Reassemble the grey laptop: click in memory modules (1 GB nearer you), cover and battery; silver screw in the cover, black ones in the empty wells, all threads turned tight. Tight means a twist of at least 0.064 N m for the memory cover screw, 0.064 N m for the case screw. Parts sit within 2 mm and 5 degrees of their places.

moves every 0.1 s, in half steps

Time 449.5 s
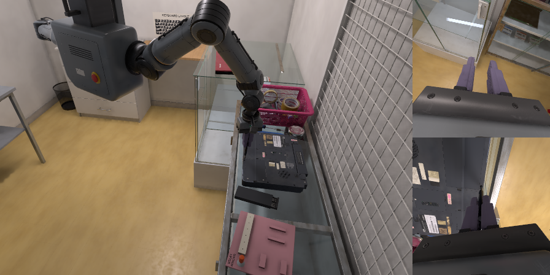C537 R547675466500600500400500493009e505547441 L407652649574567503504500400026e288600614

R498504500500612500500
R500504500500610502500
R500504498500610502500
R500504498500612500500
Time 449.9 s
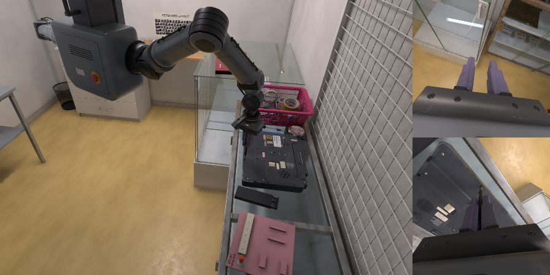C537 R548675466500600500421500561009e504551436 L407652649574567503504500400026e288600614

R498504499500612500500
R498504499500610502500
R498504499500612502500
R498504499500604500500
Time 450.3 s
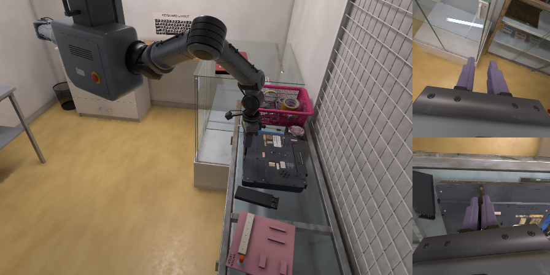C537 R548675466500600500503500600009e502555432 L407652649574567503504500400026e288600614

R498504500500564500500
hold
R498504500500506502500
hold
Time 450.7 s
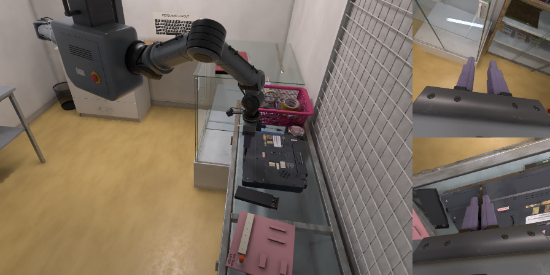C537 R548675466500600500522500598009e502556431 L407652649574567503505500400026e288600614

hold
R498500500500500500500
R500496500500492500500
R502494500500454500500
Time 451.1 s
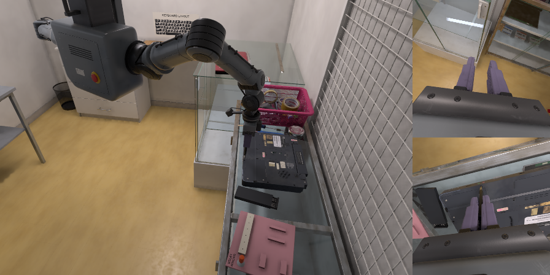C537 R548674466500600500514500599009e502556431 L407652649574567503505500400026e288600614

R502496500500414500500
R499500502500396500500
R499500502500392500500
R500500500500392500500
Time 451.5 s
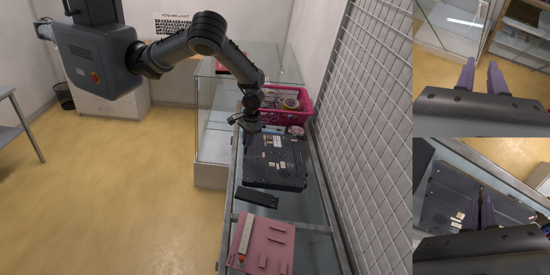C537 R548674466500600500439500579009e503552434 L407652649574567503505500400026e288600614

R500500500500392500500
R498500500500392500500
R498500500500392500500e507478527
R500500500500392498500
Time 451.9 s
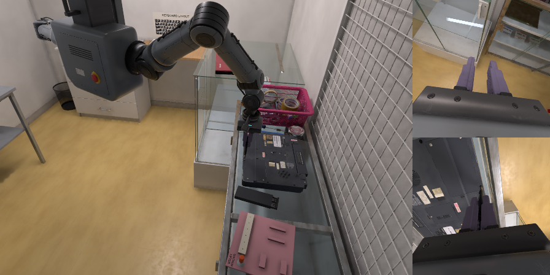C537 R547674466499600500402499519009e504548439 L407652649574567503505500400026e288600614

R500500500500392498500
R500500500500392500500
R498500499500392500500
R500498498500392500500
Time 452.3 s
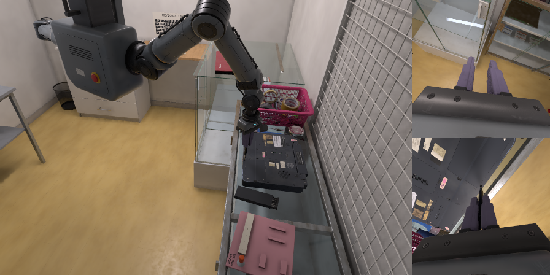C537 R547674466500600500427500432009e505544444 L407652649574567503505500400026e288600614

R500500498500392500500
R500500500500392500500
R498500500500392500500
R500500500500392500500e509484535
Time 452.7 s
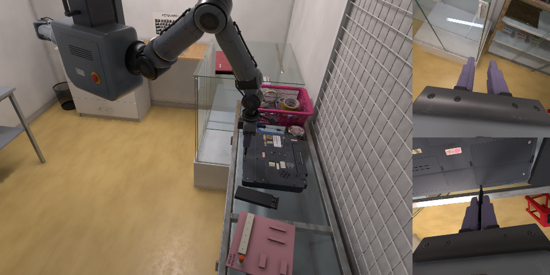C537 R547674466500600500501500400009e507541450 L407652649574567503505500400026e288600614

R501500498500392500500
R501500498500392500500
R500500498500392500500
R500498500500392500500
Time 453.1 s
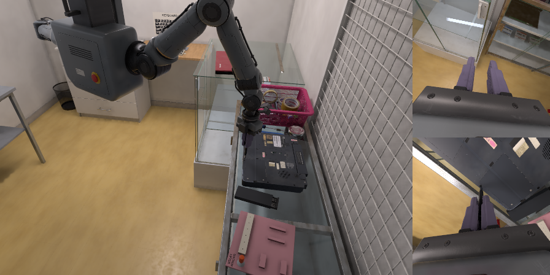C537 R547674465500600500575500434009e508538458 L407652649574567503505500400026e288601614

R500498500500392500500
R502500500500392500500
R502500500500392500500e512494540
R502500500500392500500
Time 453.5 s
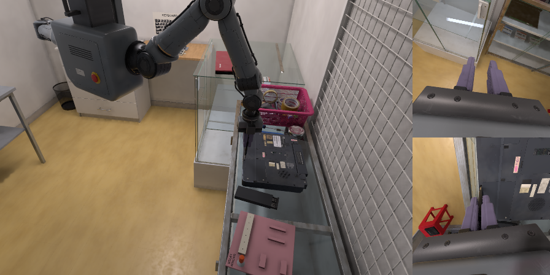C537 R547674465501600500600499500009e510536466 L407652649574567503505500400026e288601614

R500500502500392500500
R500500500500392500500
R500500500500400502500
R500504500500438502500
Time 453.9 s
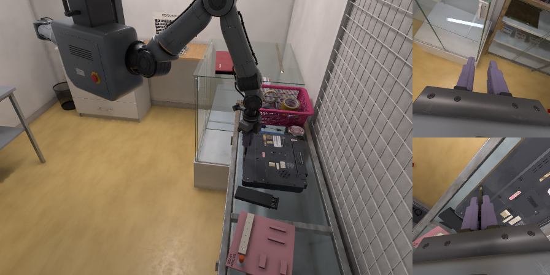C537 R547674465500600500569500573009e512536473 L407652649574567503505500400026e288601614

R500506500500486500500
R498506500500542498500
R498504500500588500500
R500504498500608500500
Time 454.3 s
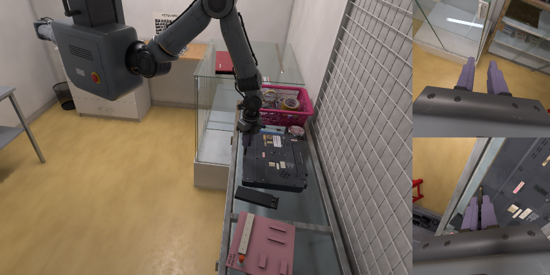C537 R547675466500600500589500545009e512536470 L407652649574567503504500400026e288600614

R498504499500610500500e492506467
R498504499500610498500
R498504500500610500500
R498504500500612500500
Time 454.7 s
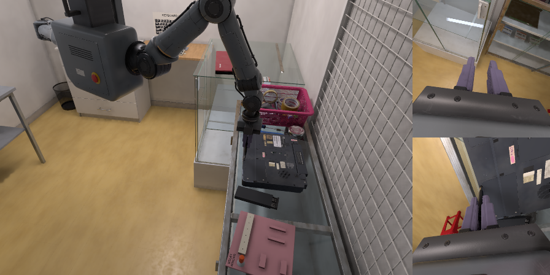C537 R547675465500600500597500474009e510537463 L407652649574567503505500400026e288601614

R498504500500612500500
R498504500500612500500
R498504500500612500500
R498504500500610500500e495512472
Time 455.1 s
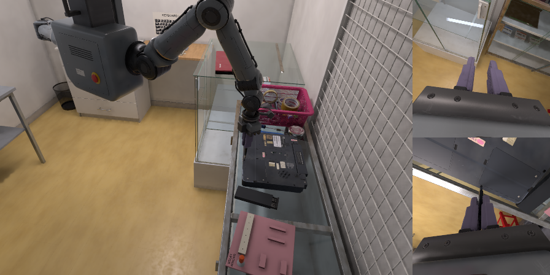C537 R547675466500600500535500406009e508540455 L407652649574567503504500400026e288601614

R498504500500610500500
R498504500500610500500
R498504500500610500500
R498504500500612500500
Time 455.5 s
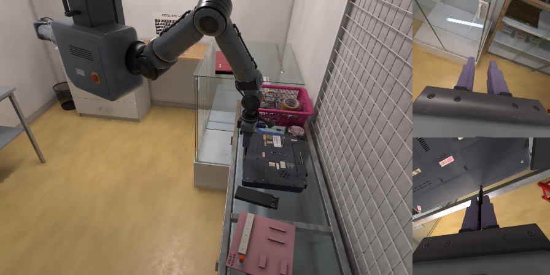C537 R547675466500600500464500407009e506542448 L407652649574567503504500400026e288601614

R498504500500612502500
R500504500500612502500
R498504500500610500500
R498504500500610500500
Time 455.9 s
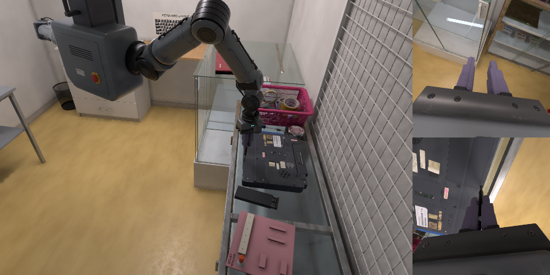C537 R547675466501600500403501474009e505546442 L407652649574567503504500400026e288601614

R500504500500612502500
R500504500500612502500
R500504500500610500500e498516482
R500504500500610500500
